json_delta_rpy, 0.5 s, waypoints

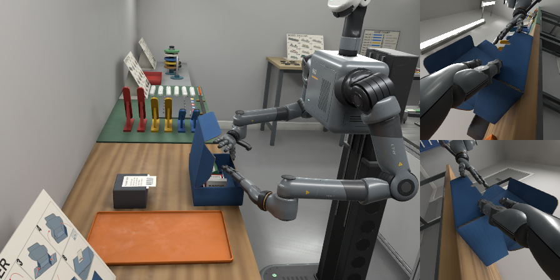R 451 -189 41, 64 43 -64, 10 77 63, 48, tips 72 87 86, 34 146 92, 6 156 97, -22 148 93. L 444 139 41, 68 -37 -63, -17 76 -63, 47, tips 72 -86 86, 34 -144 95, 6 -156 98, -22 -147 93. Base. Camera 665 1212 693, -12 -92 -37, -99 10 5

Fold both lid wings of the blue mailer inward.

{"right": {"position": {"x": 24.4, "y": 0.2, "z": 0.6}, "rotation": {"roll": 0.0, "pitch": 0.0, "yaw": -2.4}, "grip": 0.49, "thumb": {"thumb_x": -0.5, "thumb_y": 0.4, "thumb_z": 0.0}, "index": {"index_x": 0.0, "index_y": 0.0, "index_z": -0.2}, "middle": {"middle_x": 0.0, "middle_y": 0.0, "middle_z": 0.1}, "ring": {"ring_x": 0.3, "ring_y": 0.2, "ring_z": 0.6}}, "left": {"position": {"x": 39.0, "y": -0.5, "z": -0.4}, "rotation": {"roll": 0.3, "pitch": 0.5, "yaw": -2.7}, "grip": 0.48, "thumb": {"thumb_x": -1.0, "thumb_y": -1.3, "thumb_z": -0.1}, "index": {"index_x": -0.1, "index_y": -1.2, "index_z": -2.5}, "middle": {"middle_x": 0.0, "middle_y": -0.5, "middle_z": -0.5}, "ring": {"ring_x": 0.0, "ring_y": 0.0, "ring_z": 0.1}}, "base": {"forward": 0.1, "left": 0.0, "turn_left": 0.0}}
